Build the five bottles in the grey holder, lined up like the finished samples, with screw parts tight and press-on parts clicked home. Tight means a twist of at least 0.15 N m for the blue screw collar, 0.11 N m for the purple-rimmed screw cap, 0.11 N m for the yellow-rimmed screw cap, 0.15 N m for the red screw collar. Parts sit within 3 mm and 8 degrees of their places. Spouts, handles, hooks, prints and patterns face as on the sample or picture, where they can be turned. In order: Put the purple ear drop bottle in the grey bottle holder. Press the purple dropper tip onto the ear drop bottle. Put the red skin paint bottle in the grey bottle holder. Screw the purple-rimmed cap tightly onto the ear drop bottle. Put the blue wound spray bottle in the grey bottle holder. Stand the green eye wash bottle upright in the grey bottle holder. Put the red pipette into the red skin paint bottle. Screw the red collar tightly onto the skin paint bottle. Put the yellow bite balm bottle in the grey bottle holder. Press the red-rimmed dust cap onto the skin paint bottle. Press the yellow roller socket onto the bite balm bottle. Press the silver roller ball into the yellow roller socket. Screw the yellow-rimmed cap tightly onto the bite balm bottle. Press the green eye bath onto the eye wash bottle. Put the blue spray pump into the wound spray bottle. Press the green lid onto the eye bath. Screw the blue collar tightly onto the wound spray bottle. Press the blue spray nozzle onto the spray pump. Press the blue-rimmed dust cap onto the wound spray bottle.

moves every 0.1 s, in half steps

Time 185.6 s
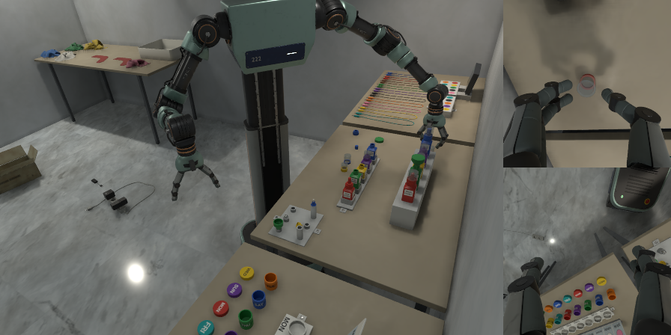C534 R440670478500600500590500544126t500425646i512574647m488574647e410627551 L689713590506600494425508566042t500530645i512471646m488471646e635603626

L499528501t500489500i500511500m500511500
L499516501t500489500i500511500m500511500
L499506501t500498500i500502500m500502500
Lt500489496i500509497m500509497
Lt500478491i500517494m500517494
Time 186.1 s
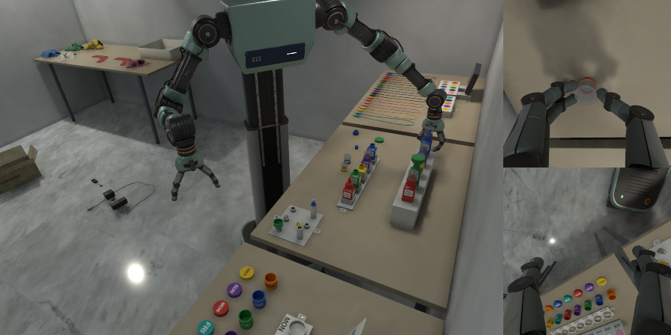C534 R440670478500600500590500544126t500425646i512574647m488574647e410627551 L689717590506600495425508566025t500522645i512479646m488479646e632608624

Lt500471486i500523491m500523491
hold
Lt500472486i500523491m500522491
Lm500522491
hold
L499496501t500474487
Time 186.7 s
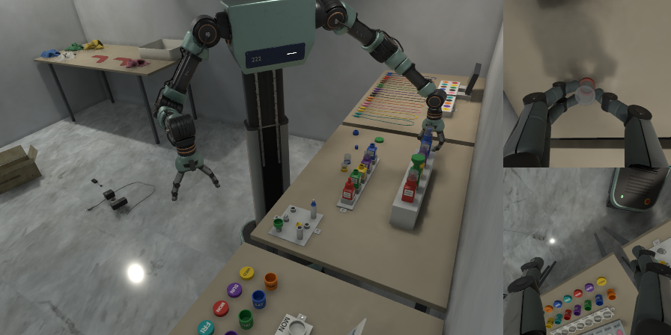C534 R440670478500600500590500544126t500425646i512574647m488574647e410627551 L689717590506600495425508566019t500518644i512482646m488482645e632608624

L500486500
L501474496
L506458477
L513444453
L519436434
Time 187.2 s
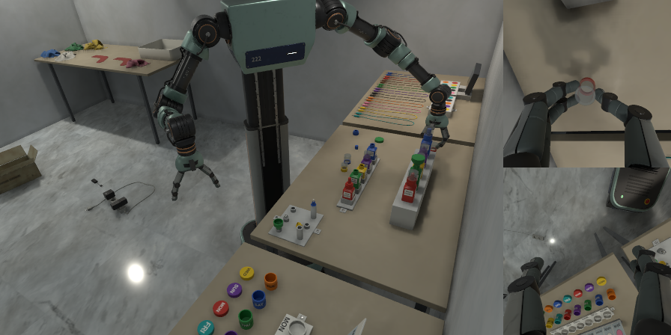C534 R440670478500600500590500544126t500425646i512574647m488574647e410627551 L690711587506600494425508566019t500518644i512482646m488482645e636602625

L521434422
L519434419
L513434419
L499432422
L487430422
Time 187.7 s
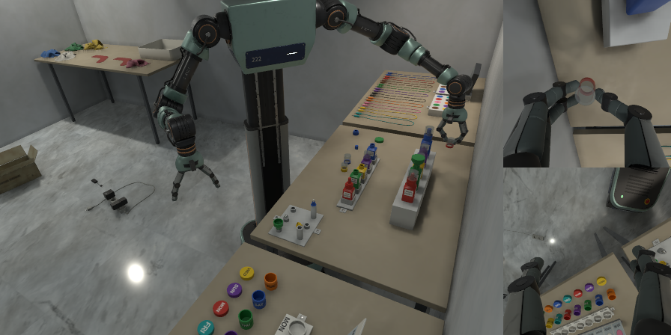C534 R440670478500600500590500544126t500425646i512574647m488574647e410627551 L695692563506600495425508566019t500518644i512482646m488482645e641598617

L473430428
L462430431
L452430432
L445432436
L444436443
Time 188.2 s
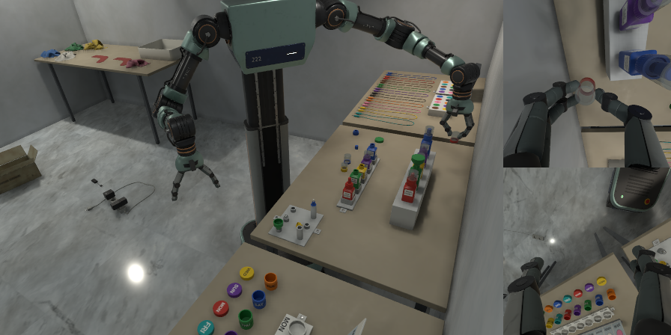C534 R440670478500600500590500544126t500425646i512574647m488574647e410627551 L685674544506600495425508566019t500518644i512482646m488482645e644593614

L444440449
L449450457
L458460469
L470474482
L480482489
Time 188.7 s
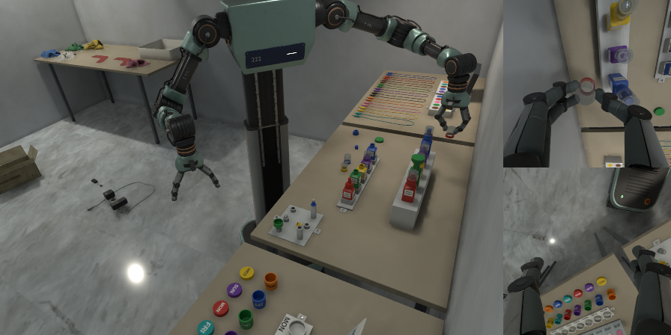C534 R440670478500600500590500544126t500425646i512574647m488574647e410627551 L673662534506600495425508566019t500518644i512482646m488482645e645592612

L490492496
hold
hold
hold
hold
B499498500
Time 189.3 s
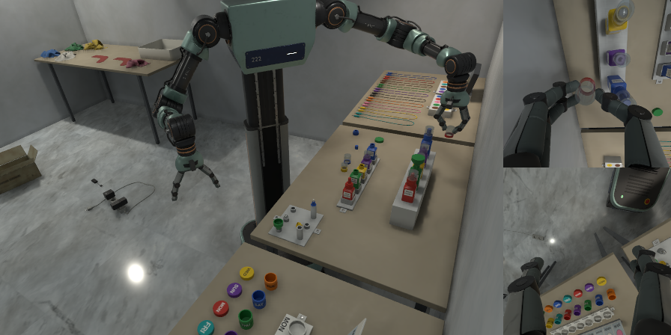C534 R440670478500600500590500544126t500425646i512574647m488574647e410627551 L672662533506600494425508566019t500518644i512482646m488482645e644593611

B498490500
B497479500
B495468500
B493458500
B492449500
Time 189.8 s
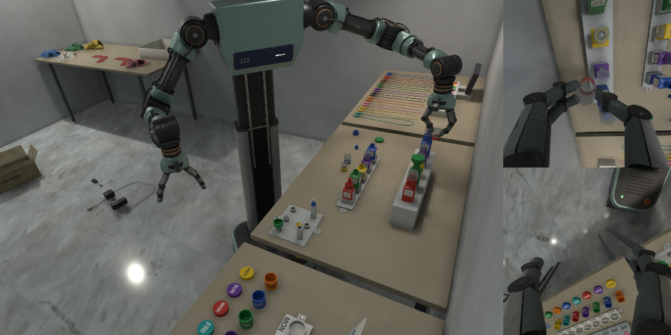C534 R425670477499600500590501544126t500425646i512574647m488574647e396627550 L657662531505600494425508566019t500518644i512482646m488482645e632593610

B491444500
B490439499
B489436499
B489434500
B489433500
